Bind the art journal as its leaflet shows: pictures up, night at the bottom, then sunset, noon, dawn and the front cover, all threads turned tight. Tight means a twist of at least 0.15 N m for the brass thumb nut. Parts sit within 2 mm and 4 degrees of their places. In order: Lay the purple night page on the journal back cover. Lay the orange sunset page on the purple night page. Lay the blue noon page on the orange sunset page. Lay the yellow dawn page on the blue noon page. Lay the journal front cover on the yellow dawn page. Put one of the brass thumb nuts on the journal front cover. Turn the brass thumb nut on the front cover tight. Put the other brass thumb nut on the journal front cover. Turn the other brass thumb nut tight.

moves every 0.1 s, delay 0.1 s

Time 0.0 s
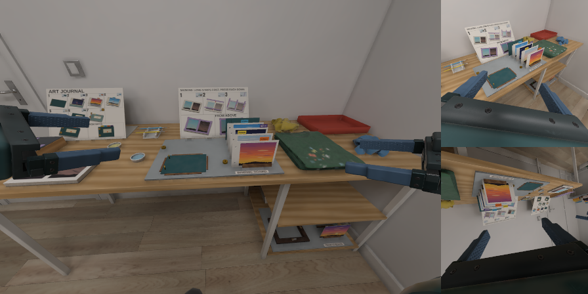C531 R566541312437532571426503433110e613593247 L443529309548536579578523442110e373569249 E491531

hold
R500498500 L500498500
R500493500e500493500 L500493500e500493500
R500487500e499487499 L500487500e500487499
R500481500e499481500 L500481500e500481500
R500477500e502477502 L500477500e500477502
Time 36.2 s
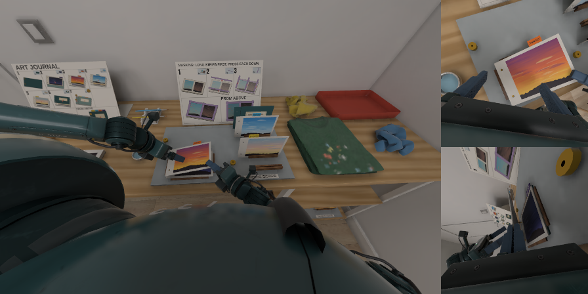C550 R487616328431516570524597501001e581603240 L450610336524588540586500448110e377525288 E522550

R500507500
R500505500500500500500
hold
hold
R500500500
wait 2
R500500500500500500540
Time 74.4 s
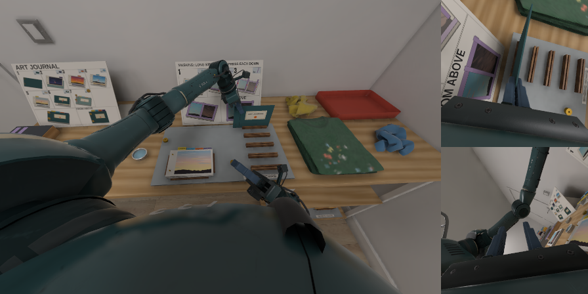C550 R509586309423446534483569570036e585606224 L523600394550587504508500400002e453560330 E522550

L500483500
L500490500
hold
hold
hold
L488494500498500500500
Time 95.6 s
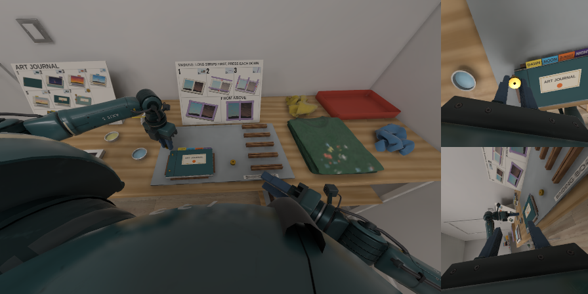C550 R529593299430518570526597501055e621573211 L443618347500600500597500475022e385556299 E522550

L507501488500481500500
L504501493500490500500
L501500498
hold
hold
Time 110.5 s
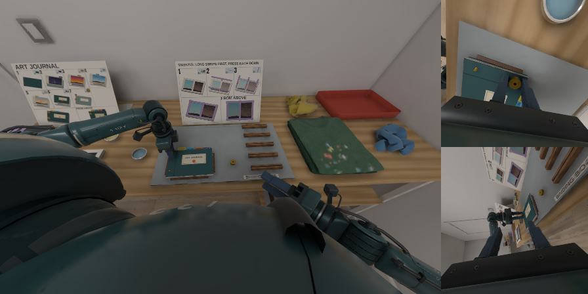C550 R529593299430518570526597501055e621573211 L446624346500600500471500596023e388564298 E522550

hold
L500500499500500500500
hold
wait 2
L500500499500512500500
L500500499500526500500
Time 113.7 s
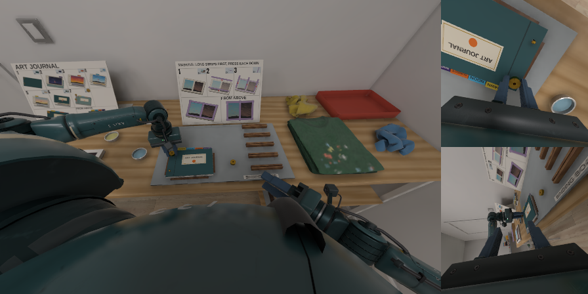C550 R529593299430518570526597501055e622573211 L446625346500600501400500495023e387556301 E522550

L500500499499553499500
L500500499499544499500
L500500499499529500510
L500500499499505500508
L500500499500481500500
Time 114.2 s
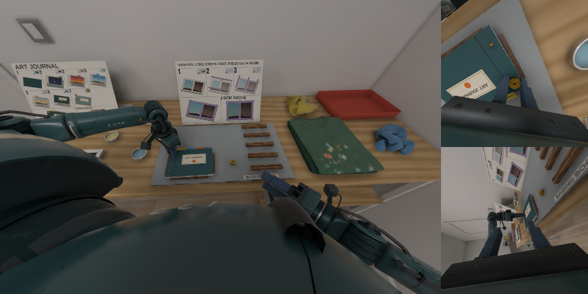C550 R529593299430518570526597501055e621573211 L446625346500600500424500565030e387555302 E522550

L500500500500462500500
L500500500500451500500
L500500500500446500500
L500500500500445500500
L500500500500445501500
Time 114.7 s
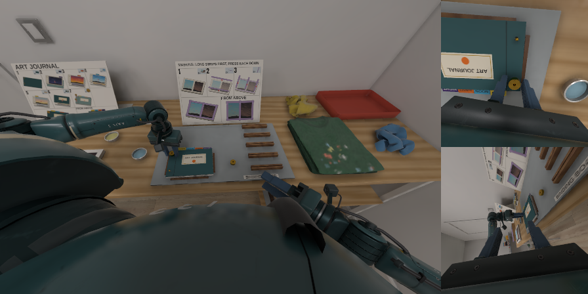C550 R529593299430518570526597501055e621573211 L446625346500600500401500489031e387556301 E522550

L500500500500445501500
L500500501500445501500e500500500
L500500500500445500500
L500500500501445500500
L499500500500445501500
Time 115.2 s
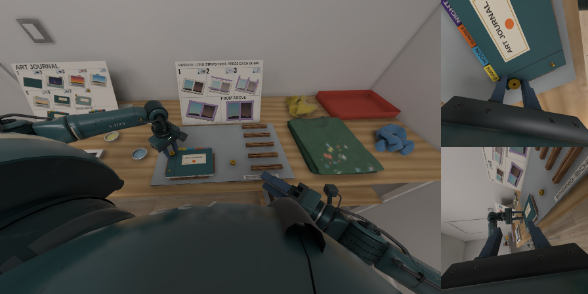C550 R529593299430518570526597501055e621573211 L446625346500600500470500405031e387557301 E522550

L500500500500445501500
L500500500500445501500
L500500500500446500500
L500500500501446500500
L500500500500445501500
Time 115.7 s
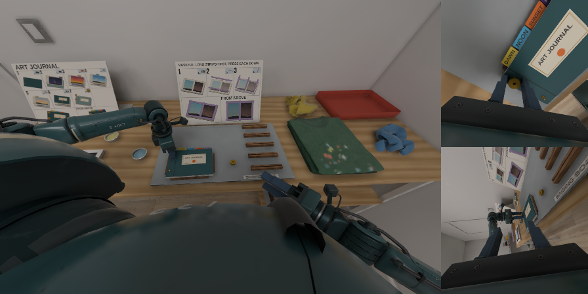C550 R529593299430518570526597501055e621573211 L446625346500600500559500419031e387559300 E522550

L500500500500445501500
L500500500500445501500
L500500500500445501500
L500500500500445501500e500500500
L500500500501445500500
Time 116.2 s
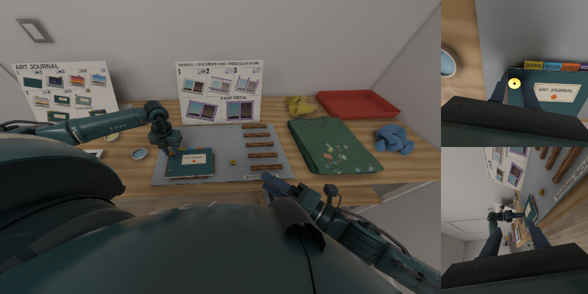C550 R529593299430518570526597501055e621573211 L446625346500600500599500511031e388560300 E522550

L500500500501445500500
L500500500500445501500
L500500500499446501500
L500500500500446501500
L500501499500445500500
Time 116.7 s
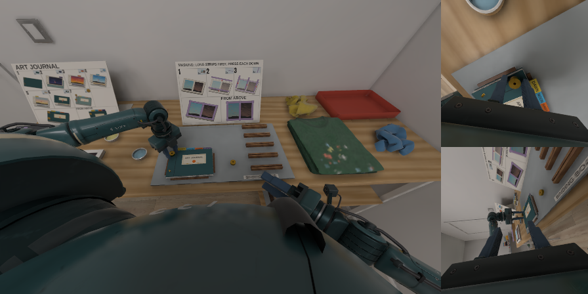C550 R529594299430518570526597501055e621573211 L446625346500600500531500595031e388562299 E522550

L500500500500447500469
L500500500500457501500
L500500500500469501500
L500500499500483500500
hold
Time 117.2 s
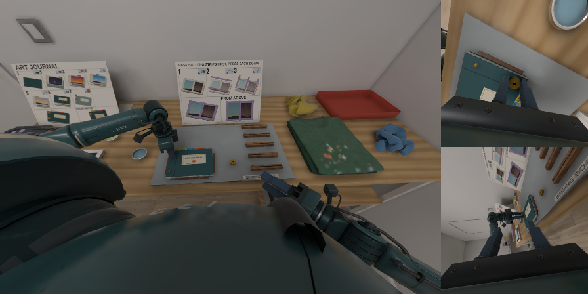C550 R529594299430518570526597501055e621573211 L446625346500600500463500593022e388564298 E522550

hold
hold
hold
L500500499500512500500
L500500499500525500500
L500501499500539500500
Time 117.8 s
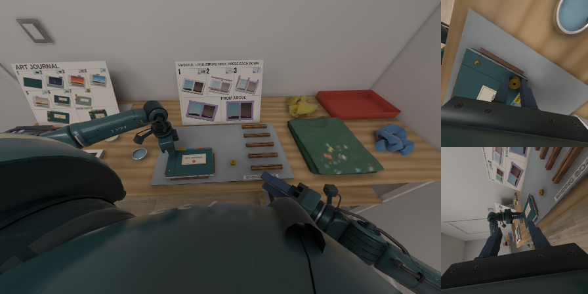C550 R529594299430518570526597501055e621573211 L446625346500600500473500596022e388564298 E522550

L500501499500550500500
L500501499500555499500
L500501499499556499500
L500501499499556500500
L500501499500556500500
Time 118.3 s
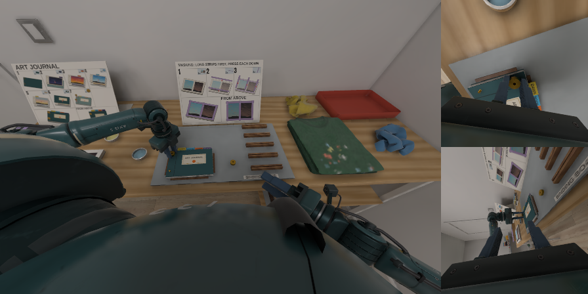C550 R529594299430518570526597501055e621573211 L446625346500600500563500578022e388561299 E522550

L500501499499555499500
L500501499499555499500
L500501499500555500500
L500501499500555499500
L500501499499555499500
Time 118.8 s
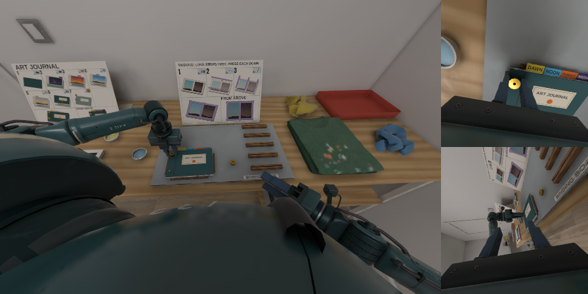C550 R529594299430518570526597501055e621573211 L446625346500600500597500474022e387559300 E522550

L500501499499555499500
L501501499500555499500
L501501499499555499500
L500501499499555499500
L500501499499555499500
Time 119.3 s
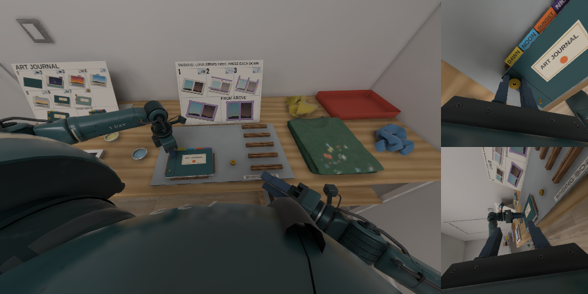C550 R529594299430518570526597501055e621573211 L446625346500600500536501407022e387558300 E522550

L500501499499555499500
L501501499499555499500
L501501499499555500500
L500501499499555500500
L500501499499555499500
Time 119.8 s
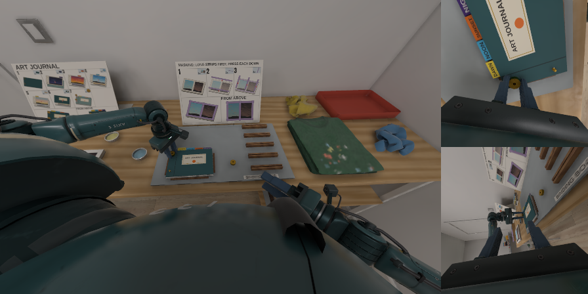C550 R529594299430518570526597501055e621573211 L446625346500600501437501422022e387557301 E522550

L500501499499555500500
L501501499499555500500
L501501499499555500500
L500501499499554500500
L500501499499553500500
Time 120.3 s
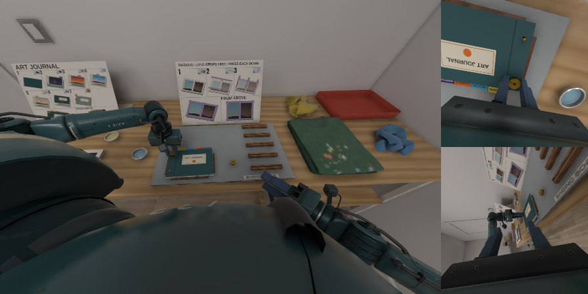C550 R529594299430518570526597501055e621573211 L446625346500600501403500525022e387556301 E522550

L500501499499544500500
L501501499499529500510
L501501499499505500509
L500500500500481500500
L499499501500462500500
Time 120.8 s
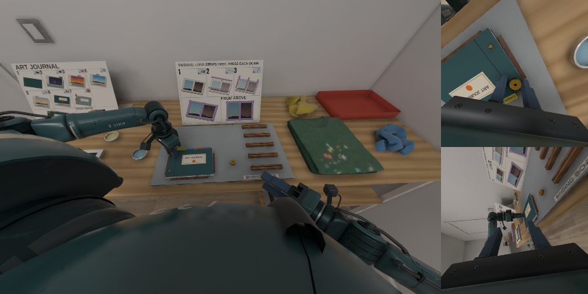C550 R529594299430518570526597501055e621573211 L446625345500600500416500554031e387555301 E522550

L500499501500451500500
L500500500500446501500
L500500500500445501500
L500500500500445500500
L500500500500445501500
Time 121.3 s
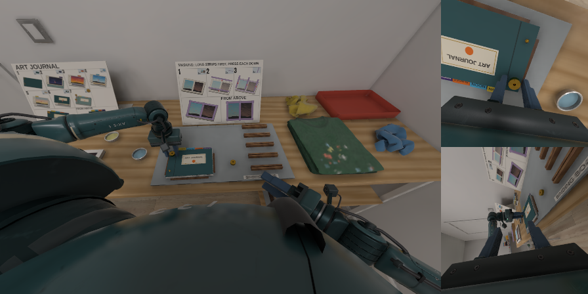C550 R529594299430518570526597501055e621573211 L446625345500600500409500458031e387557301 E522550

L500500501501445501500
L500500500501445501500e500498501
L500500500500445500500
L500500500500445500500
L500500500500445500500
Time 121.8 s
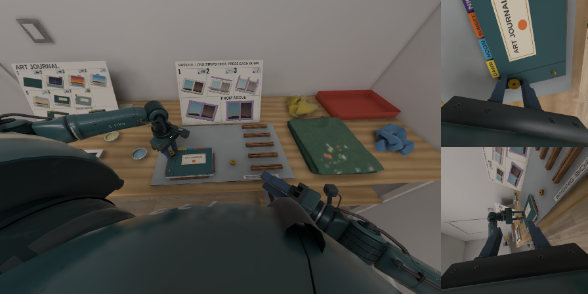C550 R529593299430518570526597501055e621573211 L446625346500600500491500400031e387557301 E522550

L500500500500446501500
L500500500500446501500
L500500500501445501500
L500500500500445500500
L500500500500445500500
